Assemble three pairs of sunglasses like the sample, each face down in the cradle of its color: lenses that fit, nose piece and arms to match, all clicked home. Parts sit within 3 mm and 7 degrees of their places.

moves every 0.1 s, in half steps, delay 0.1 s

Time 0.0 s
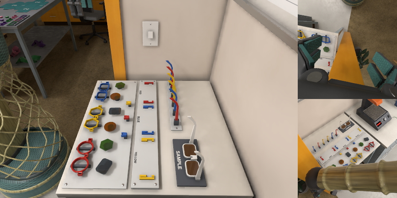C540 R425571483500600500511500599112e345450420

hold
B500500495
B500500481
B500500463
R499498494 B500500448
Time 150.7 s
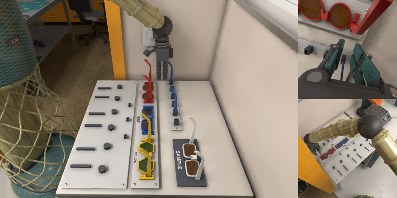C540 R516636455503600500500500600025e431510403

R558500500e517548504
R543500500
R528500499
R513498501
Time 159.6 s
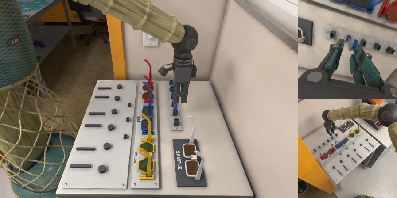C540 R529628400503600500503500600025e427512369

R502534499
R502516499
hold
hold
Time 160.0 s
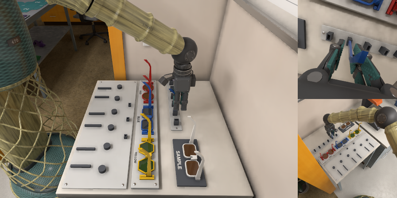C540 R529636400503600500503500600025e429517370

hold
R498500501500500500475
hold
hold
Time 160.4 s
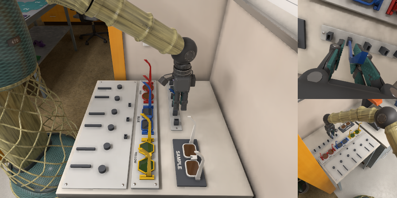C540 R529636400503600500503500600025e429517370

hold
hold
hold
hold
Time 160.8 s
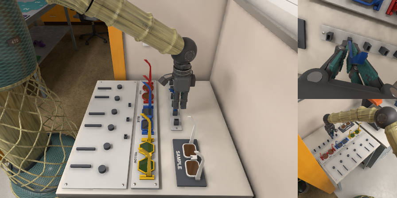C540 R529636400503600500503500600004e429517370

hold
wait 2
R503490501
R503480501
R503468501
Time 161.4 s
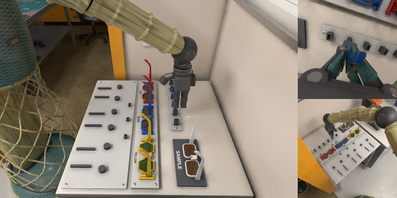C540 R530635400503600500503500600004e429517370

R500456500
R496442495e483466490
R488434486e476460479
R465450462e467454462
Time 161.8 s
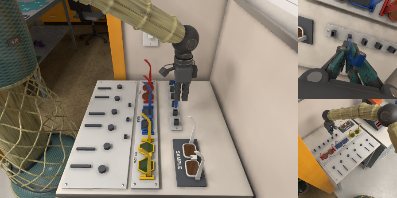C540 R529624399504600500503500600004e426511370

R446472438501498502500e458454446
R434488423e454458437
R431496422500498504500e454466437
R440498432e460474445
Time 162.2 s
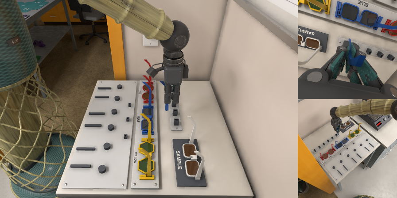C540 R517619386503600500502500600004e418501359

R449504443
R468514464
R485522485501500502500
R496516495
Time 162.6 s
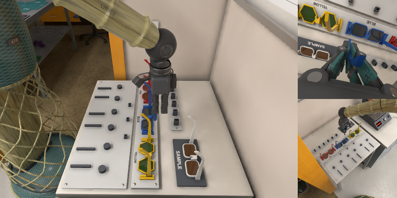C540 R508621375502600500501500600004e411497349

R500506500
hold
hold
R492516501
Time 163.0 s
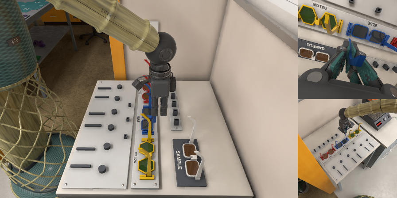C540 R507622375501600500502500600004e411498349

R481532501499500498500
R477538501498500496500
R477532503498500496500
R486526502
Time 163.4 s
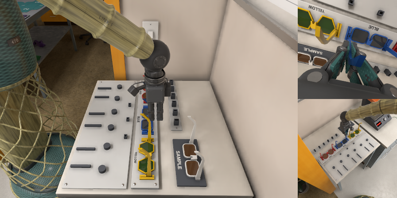C540 R504629375503600500502500600004e411498349

R496522502499500498500
R498520501e506510498
R498516501e505512496
R500508500
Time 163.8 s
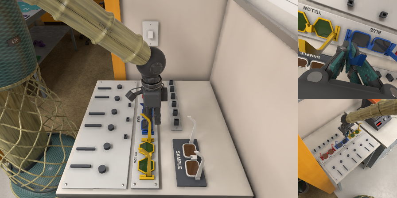C540 R503634375504600499502501600004e412499349

hold
hold
R498518501
R498532501
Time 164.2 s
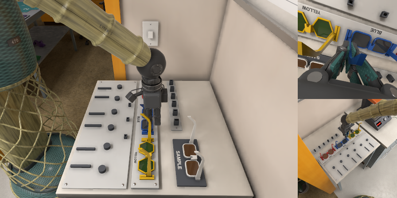C540 R503634375504600499502501600004e412500349

R498534501
R498532501
R498514501
R498496501
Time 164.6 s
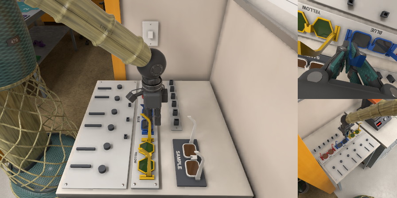C540 R503634375504600499502501600004e413500349

R498492501
hold
hold
hold
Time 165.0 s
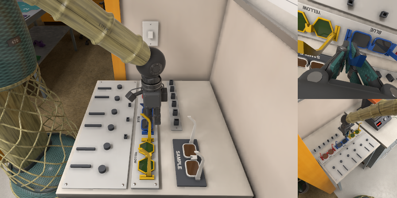C540 R503633375504600499502501600004e412499349

R500502500
R498506501500500500519
hold
hold
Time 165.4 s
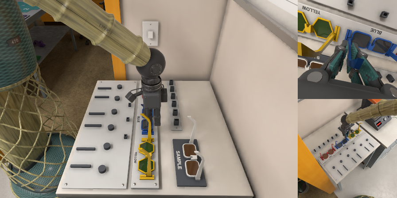C540 R502634375504600499502501600019e412499350

hold
hold
hold
R503482501
R504462500e489486494
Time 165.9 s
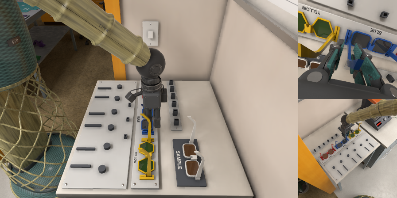C540 R502634375504600499502501600025e412499350

R508434499e480474493
R511414500e475464497
R513398501e471458499
R512396502499500503517e472460501
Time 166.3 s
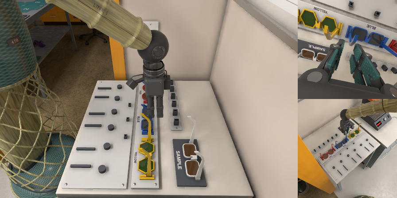C540 R504618375504600499502501600025e408493349

R509408501e475466502
R506426500500500500540e477472501
R504440500500500500530e481478501
R501446502500500500532
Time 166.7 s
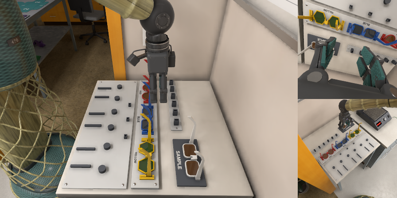C540 R506600375504600499502501600069e402486349

R501452502
R500454500500500500532
R500460500
R498468501
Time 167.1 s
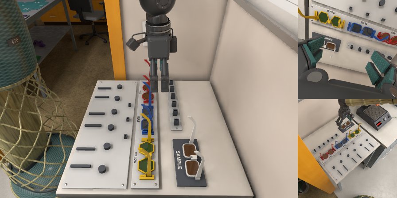C540 R506589375504600499502501600112e399481349

R500482500
hold
hold
hold
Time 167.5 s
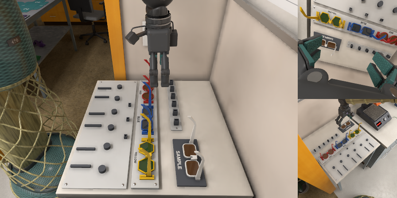C540 R506586375504600499502501600112e398480350

hold
hold
hold
hold
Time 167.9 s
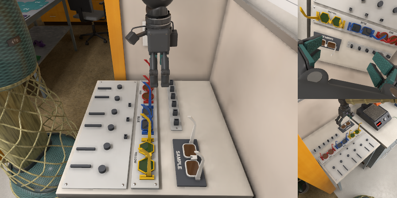C540 R506586375504600499502501600112e398480350

hold
hold
hold
hold
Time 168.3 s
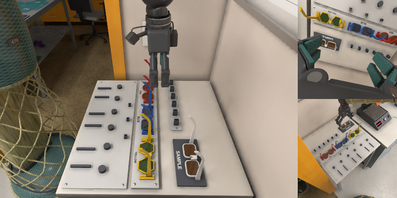C540 R506586375504600499502501600112e398480350

done
